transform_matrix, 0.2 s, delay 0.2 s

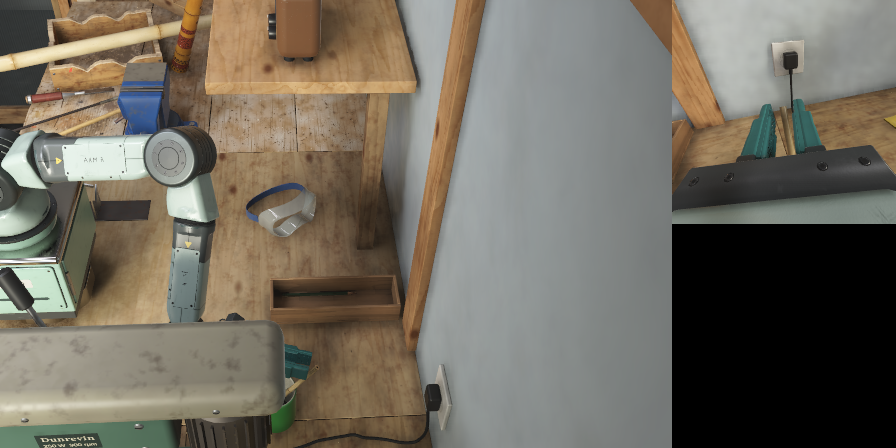R 553 -336 167, 96 -24 -11, -23 -97 12, 24. Camera 519 -1070 1247, 8 71 -70, 100 -7 4
matrix: 0.138 -0.226 0.964 0.553 0.094 -0.966 -0.240 -0.336 0.986 0.124 -0.112 0.167; gripper: 0.024

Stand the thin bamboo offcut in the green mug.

matrix: 0.138 -0.226 0.964 0.543 0.094 -0.966 -0.240 -0.333 0.986 0.124 -0.112 0.180; gripper: 0.053
